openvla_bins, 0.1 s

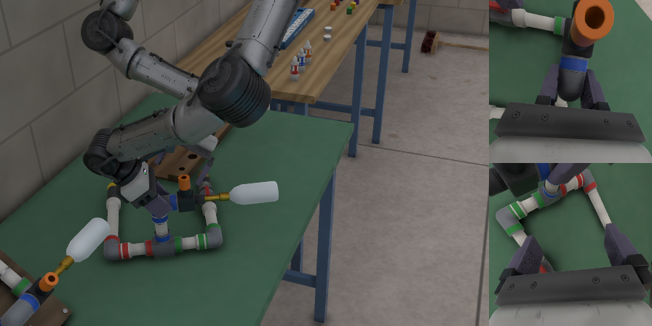R -149 16 1407, -46 89 -2, -89 -46 -2, 94. L -178 88 1318, 58 63 51, 16 53 -84, 34. Base. Camera 1730, -3 -84 -53

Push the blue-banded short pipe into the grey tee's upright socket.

128 128 128 128 128 128 254 128 131 130 128 128 128 0 128 128 128
